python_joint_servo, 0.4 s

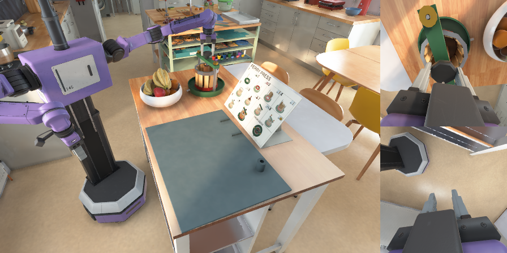R joints 119 59 57 119 -52 -87 -10, 441 -214 1033, 0 8 -100, 100 0 0, 38. L joints 155 84 41 56 -44 -135 -30, 370 725 1159, 0 0 -100, -75 -66 0, 57. Torso joints 826. Base. Camera 1188 -368 1674, -51 58 -64, 75 66 -1
right.servo_j([2.084, 1.024, 1.001, 2.075, -0.911, -1.517, -0.181])
right.gripper.move(0.038)
left.servo_j([2.707, 1.467, 0.716, 0.977, -0.771, -2.360, -0.515])
left.gripper.move(0.057)
torso.move(0.826)
base.move(0.000, 0.000, 0.000)

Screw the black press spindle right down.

right.servo_j([2.084, 1.022, 1.001, 2.074, -0.910, -1.517, -0.180])
left.servo_j([2.678, 1.475, 0.753, 0.982, -0.781, -2.361, -1.185])
left.gripper.move(0.047)
